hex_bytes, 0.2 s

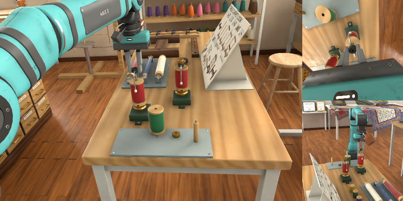R -81 324 779, 0 100 0, -99 0 15, 22. Camera 512, -4 50 86, 100 8 0

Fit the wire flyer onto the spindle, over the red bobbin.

80480385A800800800FFF
